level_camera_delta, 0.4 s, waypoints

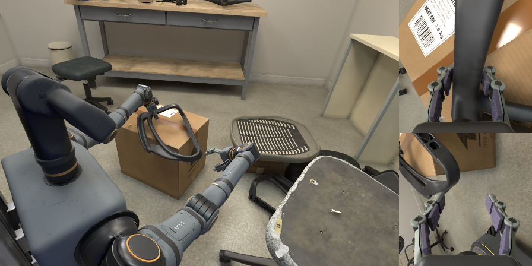R 97 713 809, -52 67 53, 51 74 -43, 70. L -224 720 1204, 13 86 48, 46 38 -80, 32. Camera 1166, 3 57 82, 100 -5 0

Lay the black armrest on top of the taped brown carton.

L502509510501498500491
